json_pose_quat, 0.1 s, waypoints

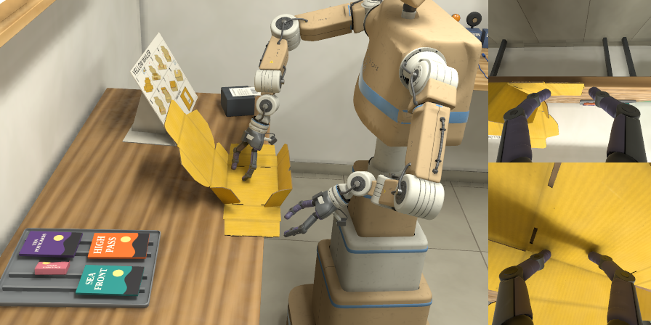R 459 -70 19, 35 15 -92, -39 92 0, 60, tips 0 -38 146, 0 38 146. L 341 240 29, 76 -14 -64, 14 99 -5, 60, tips 0 39 146, 0 -38 146. Base. Camera 596 1700 1048, -7 -87 -49, -100 7 3
{"right": {"position": [0.459, -0.070, 0.019], "rotation": [0.193, -0.195, 0.961, 0.042], "gripper": 0.060, "thumb": [0.000, -0.038, 0.146], "index": [0.000, 0.038, 0.146]}, "left": {"position": [0.341, 0.240, 0.029], "rotation": [0.424, 0.052, 0.903, -0.051], "gripper": 0.060, "thumb": [0.000, 0.039, 0.146], "index": [0.000, -0.038, 0.146]}, "base": [0.000, 0.000, 0.000]}

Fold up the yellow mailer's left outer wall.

{"right": {"position": [0.456, -0.073, 0.008], "rotation": [0.189, -0.201, 0.960, 0.039], "gripper": 0.072, "thumb": [0.000, -0.042, 0.147], "index": [0.000, 0.045, 0.148]}, "left": {"position": [0.339, 0.229, -0.019], "rotation": [0.436, 0.039, 0.899, -0.021], "index": [0.000, -0.039, 0.147]}, "base": [-0.001, 0.000, 0.000]}
